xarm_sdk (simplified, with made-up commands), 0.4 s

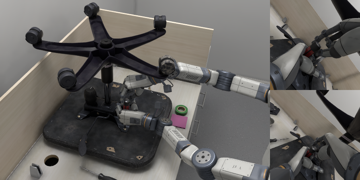R 649 -89 225, 33 15 -93, 85 37 37, 1, tips 4 36 123, 27 59 126, 7 45 69, -10 42 62, -21 41 56. L 690 -132 177, 70 -72 0, -72 -70 0, 33, tips 15 12 123, 19 -36 71, 5 -36 71, -9 -32 70, -19 -32 66. Camera 344 779 1033, 23 -74 -63, -95 -32 3
right.set_servo_cartesian([648.6, -88.9, 224.5, 158.5, -0.4, 113.7])
right.set_gripper_position(5)
right.move_thumb(4.2, 36.4, 123.2)
right.move_index(26.5, 59.0, 125.6)
right.move_middle(6.7, 45.1, 68.9)
right.move_ring(-9.7, 41.9, 62.1)
right.move_little(-21.5, 40.7, 55.9)
left.set_servo_cartesian([690.4, -131.5, 176.8, 51.2, -89.9, 83.0])
left.set_gripper_position(296)
left.move_thumb(15.3, 12.3, 122.9)
left.move_index(19.5, -36.1, 70.8)
left.move_middle(5.4, -36.2, 70.6)
left.move_ring(-8.9, -32.3, 70.2)
left.move_little(-19.3, -32.4, 66.2)

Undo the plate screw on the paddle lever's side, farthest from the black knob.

right.set_servo_cartesian([649.4, -88.3, 222.7, 158.6, -0.4, 113.8])
right.set_gripper_position(80)
right.move_thumb(3.6, 29.2, 123.6)
right.move_index(27.9, 65.3, 125.2)
right.move_middle(6.6, 45.1, 68.2)
right.move_ring(-9.7, 41.9, 62.2)
right.move_little(-20.9, 40.8, 55.1)
left.set_servo_cartesian([690.8, -132.1, 176.6, 78.3, -89.9, 55.9])
left.move_thumb(15.2, 12.4, 123.2)
left.move_index(19.5, -36.1, 70.7)
left.move_middle(5.4, -36.2, 70.7)
left.move_ring(-9.2, -32.3, 69.4)
left.move_little(-18.3, -32.5, 66.5)
